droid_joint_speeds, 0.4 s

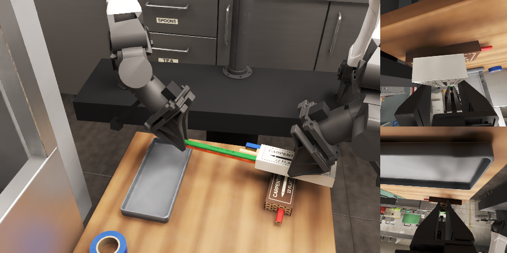R joints 21 -2 132 16 53 -44, 349 -104 57, 20 73 -66, -97 24 -3, 12. L joints 13 19 102 56 43 -91, 385 128 63, -14 -72 -68, 97 -24 6, 50. Camera 909 -2 570, -77 -11 -63, -14 99 -1

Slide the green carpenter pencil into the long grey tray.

[-0.16, -0.28, 0.32, -0.27, 0.06, 0.52, 0.89, 0.00, 0.00, 0.00, 0.00, 0.00, 0.00, 0.36]
